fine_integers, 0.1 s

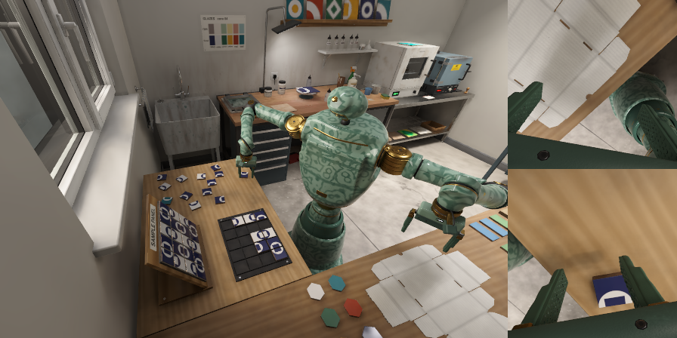R 301 -401 43, 0 0 -100, 62 -79 0, 61. L 345 425 230, 0 0 -100, 0 -100 0, 110. Base. Camera 1080 282 847, -63 -51 -59, -64 77 2
30098,-40053,4331,-29706,-10220,-55,6077,34528,42476,22966,-31390,60,46,11000,0,0,0

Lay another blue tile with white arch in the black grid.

27720,-43677,3477,-29842,-9702,-13,6077,34558,42493,22948,-31382,63,48,11000,-4,5,-1
